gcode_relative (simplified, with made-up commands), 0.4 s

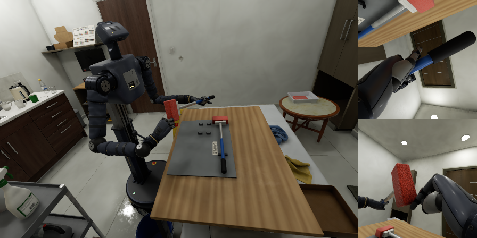R 462 -184 1116, 23 94 -27, 44 14 89, 0, tips 11 61 110, 23 23 109, 6 48 63, -10 44 55, -22 43 50. L 578 227 1092, 78 24 58, -63 32 71, 0, tips 64 -97 78, 22 -38 61, 5 -39 53, -12 -38 49, -29 -42 61. Base. Camera 839 -858 1583, -38 77 -51, 92 36 -14

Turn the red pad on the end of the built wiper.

T1 G91 G1 X-48.7 Y26.3 Z47.8
T1 M100 (thumb) -1.6 -12.8 6.1
T1 M100 (index) -0.2 10.6 6.0
T1 M100 (middle) -0.2 -1.1 0.4
T1 M100 (ring) -0.4 0.3 -0.1
T1 M100 (little) -0.6 0.5 -0.2
T2 G91 G1 X-0.1 Y-0.3 Z0.4 A-0.1 B0.2 C0.0 S0.0
